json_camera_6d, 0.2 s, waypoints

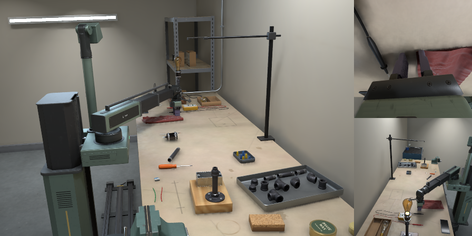R -3 -32 2435, 3 95 30, 30 28 -91, 28. Base. Camera 705, -3 -95 -30
{"arm": {"position": [-0.003, -0.032, 2.435], "rotation": [0.955, -0.117, 0.274, 0.296, 0.275, -0.915], "gripper": 0.028}, "base": [0.000, 0.000, 0.000]}

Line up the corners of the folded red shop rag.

{"arm": {"position": [-0.003, -0.044, 2.432], "rotation": [0.954, -0.117, 0.275, 0.297, 0.275, -0.915], "gripper": 0.028}, "base": [0.000, 0.000, 0.000]}
